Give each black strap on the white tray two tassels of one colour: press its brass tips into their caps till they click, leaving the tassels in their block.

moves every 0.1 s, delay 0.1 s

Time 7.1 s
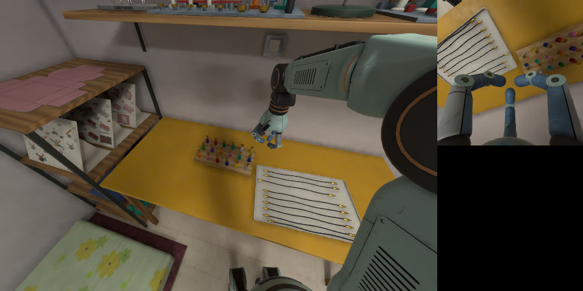C547 R529603357500600501457499590017t500483633i514508633m486508633e543516275 E491547

E399507
E432505
hold
hold
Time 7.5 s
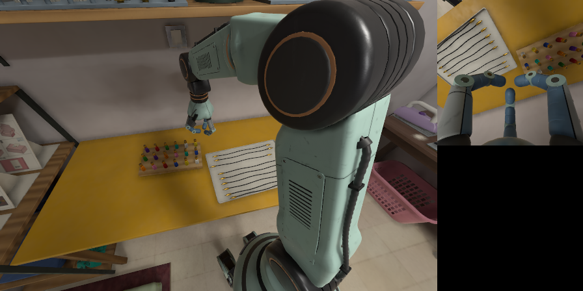C549 R475603359500600501424499565017t500483633i514508633m486508633e521515290 E468549

hold
hold
hold
hold
R508509494505492494500
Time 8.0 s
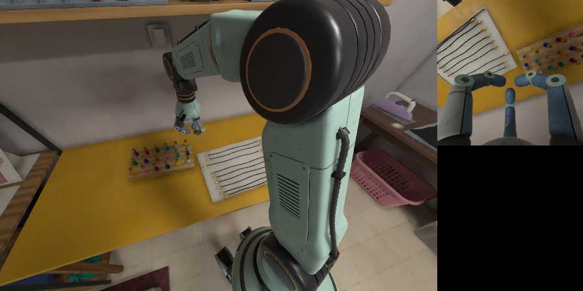C549 R471603359500600501423499563017t500483633i514508633m486508633e519515290 E466549

R515519489511483488500
R517522486515475485500
R516523487516470484500
R514522488516466485500
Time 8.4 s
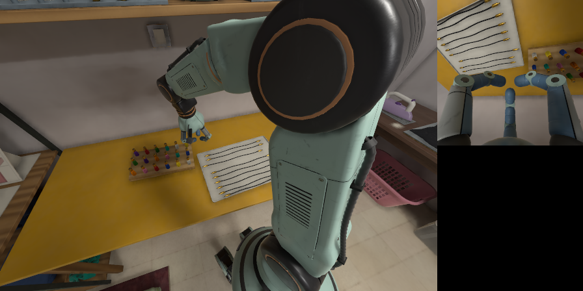C549 R479612354516596524406508533017t500483633i514508633m486508633e522513283 E466549

R512521490515464486500
R512521491513463488500
R512521492511463489500
R511522493508461490500
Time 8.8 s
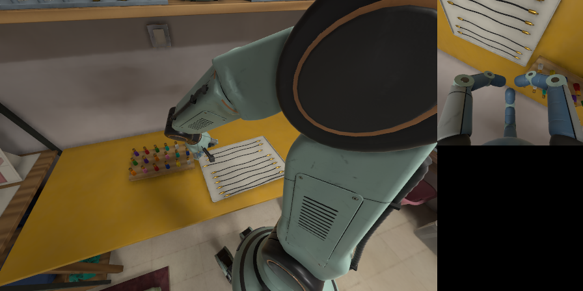C549 R484621351512585551405524482017t500483633i515508633m486508633e526510277 E466549

R510523495505461491500
R507524500502462492500
R503525504500462492500
R502525504497466493500
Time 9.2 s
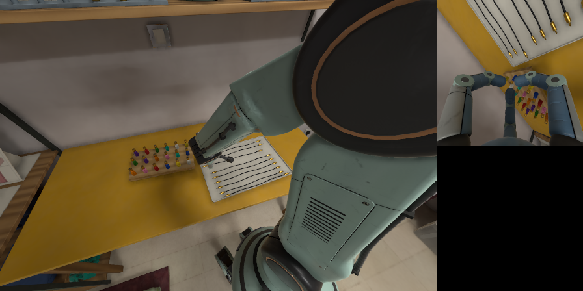C549 R486632351491583556434537435017t500483633i514508633m486508633e527510278 E466549

R504523502494469494500
R507523497492469493500
R512525489490469491500
R511527488488469490500
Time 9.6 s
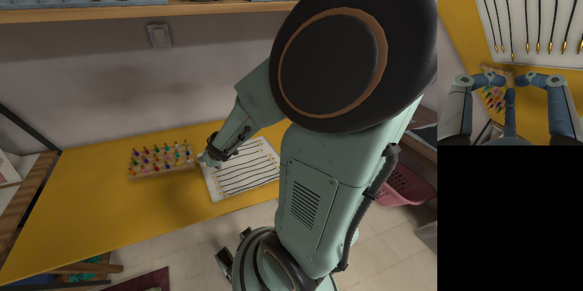C549 R489643348479590537477532408017t500483633i514508633m486508633e525513285 E466549

R507529494488469490500
R505531498487471489500
R503532500487474489500
R502530501491480491500
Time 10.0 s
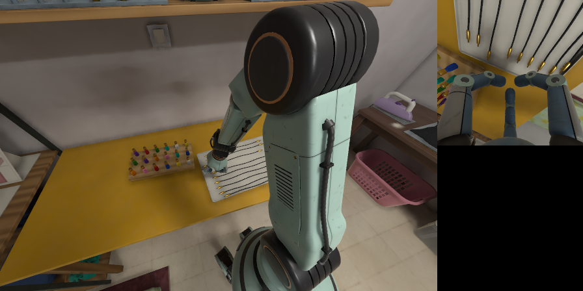C549 R491655345482597513518516403017t500483633i514508633m486508633e521517296 E466549

R502525500496490496500
R501517499499497499500
R500507500
hold
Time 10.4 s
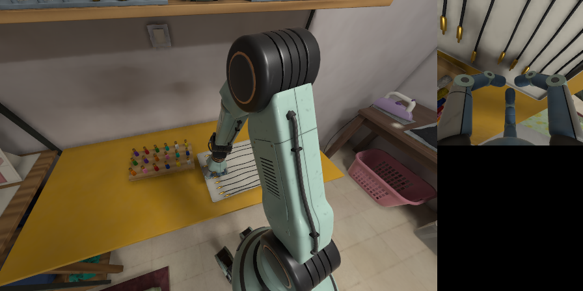C549 R492664345486599504532509406017t500483633i514508633m486508633e516524307 E466549

R500500500
hold
R502504501
R505511502500499500500
R507517503
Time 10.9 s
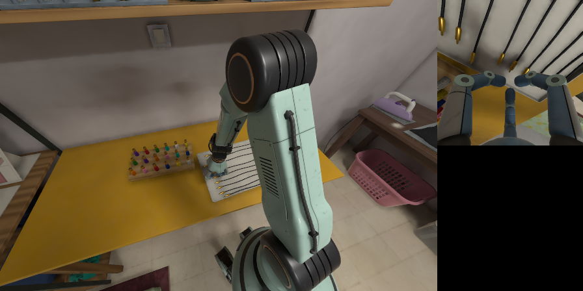C549 R492666346486599505532509406017t500483633i514508633m486508633e516525308 E466549

R507518503500499499500
R505514502
R503506501500499500500
R501501500
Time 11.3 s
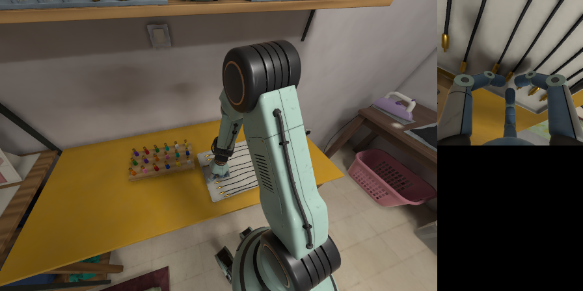C549 R495672347487599504534508406017t500483633i514508633m486508633e515529313 E466549

hold
hold
R500505500
R500510500
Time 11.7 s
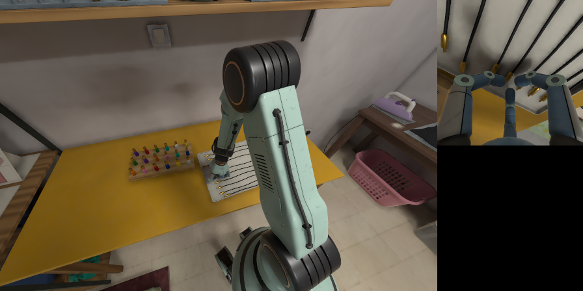C549 R495673347487599504534509406017t500483633i514508633m486508633e514530314 E466549

R500511500
R500510500
R500508500
R500505500
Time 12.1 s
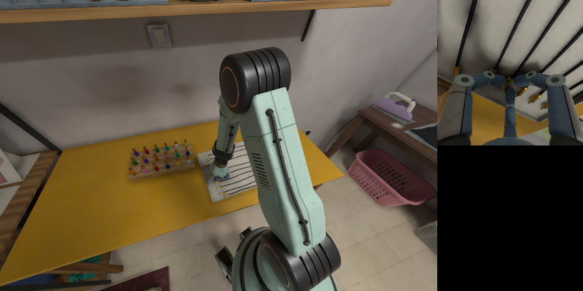C549 R495677347487599504534509406017t500483633i514508632m486508633e513533317 E466549

R500502500
hold
hold
Rt500505500i497498501m504497500
hold
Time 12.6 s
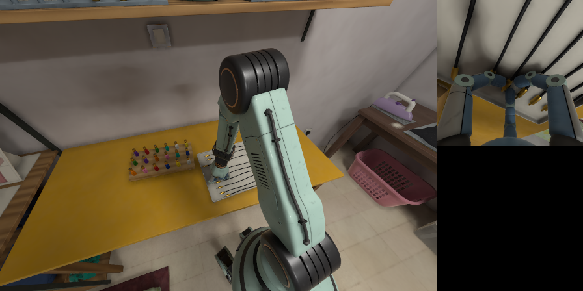C549 R495678347487599505534509406016t500484632i514508632m486508633e513533318 E466549

Rt500505500i497498501m504497500
Rt500499500i496498500m500500499
Rm500500499
Rt500503498i497498498m504497497
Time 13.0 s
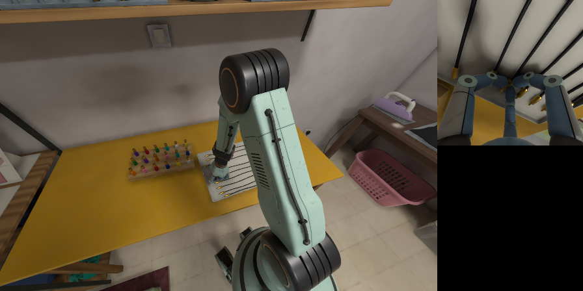C549 R495678347487599505534509406010t500487633i511507632m489507634e513533318 E466549

R500502500t500505498i497498497m506496496
Rt500506498i497498497m507496496
R500502499
R500503499500499500500i496497497m505495496
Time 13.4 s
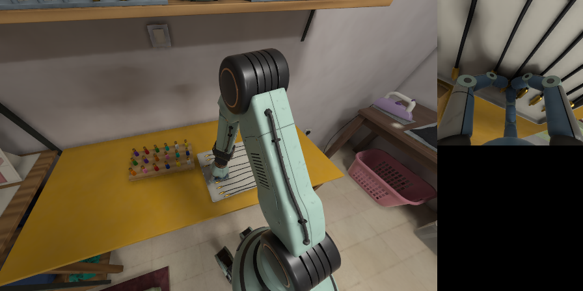C549 R495678347486599505534509406007t500487632i509506632m492507632e513533318 E466549

Rt500506497i495496496m505494496
R500502499499500500500m506493495
Rt500507496i494495495
Ri493495494m507493494
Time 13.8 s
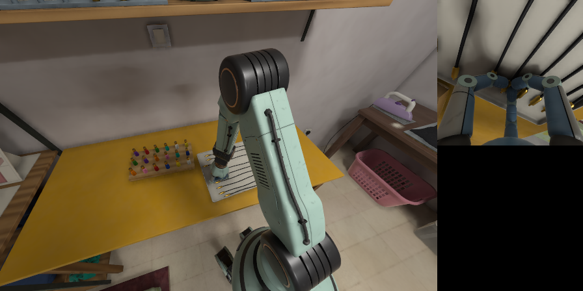C549 R495678347486599505534510407006t500488632i508506631m493507632e513533318 E466549

hold
Rt500508495i492494493m508492492
hold
Rt500509495i490493492m508491492
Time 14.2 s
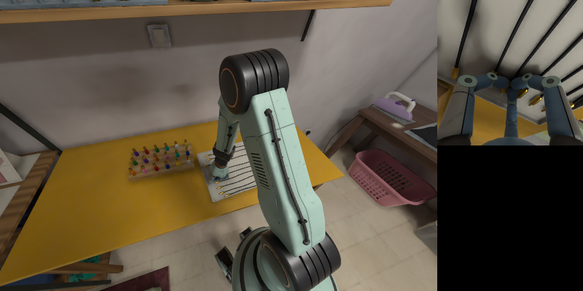C549 R495678347486599505534510407005t500488631i508506631m494507631e513534318 E466549

Rm509491491
R499497500500500500500t500510494i489492491m509490490
R496487498
R491476495501498500500t500511493i488492489m511489489
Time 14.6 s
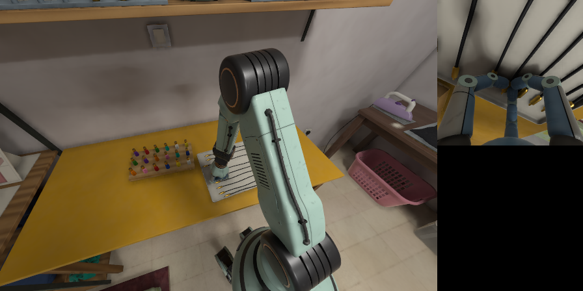C549 R495677347486599505534510407005t500489631i508506631m495508631e513533317 E466549

R481468492509489500500t500509495i490493492m509491492
R471464489517480500500
R464466485522473500500
R460469485524470499500t500511494i488492490m510489490
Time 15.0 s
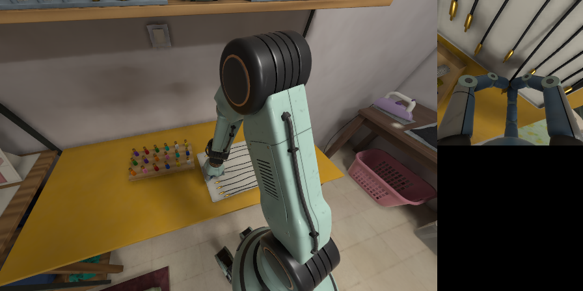C549 R485662343484597520553525419004t500489632i508506632m495508632e513521299 E466549

R459473487524471499500t500512493i486491488m512489488
R457476489524472499500t500513491i485490486m514488486
R453478491525472498500t500513491
R450479492525473498500
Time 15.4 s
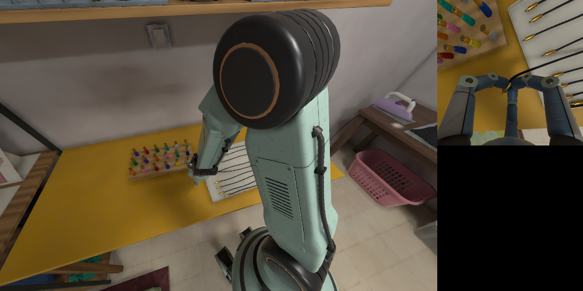C549 R469652339474587542579544457004t500489632i508506632m495508632e512518291 E466549

R450479488526474498500
R452479483527475498500
R453479477528476498500
R455480471528477498500
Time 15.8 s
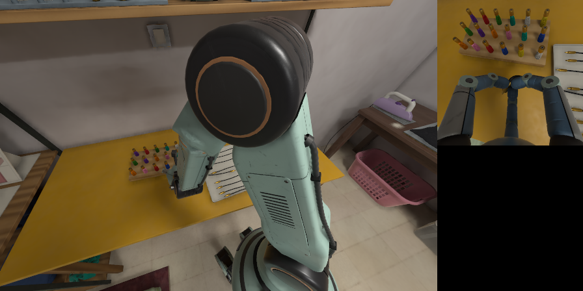C549 R444641333455565561588545516004t500489632i508506632m495508632e502520284 E466549

R459481466526479498500
R463482463524480498500
R466486466521484500500
R467489470517487501500
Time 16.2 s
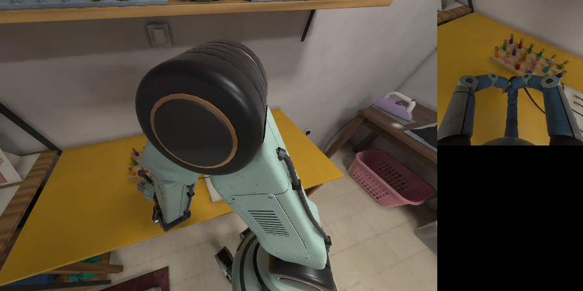C549 R428633320440546566580530552004t500489632i508506632m495508632e495522279 E466549

R470491476513490502500
R474492485511494503500
R481493502510499503500t500512492i487491488m511488488
R488493521510503503500t500510494i488492490m509489490
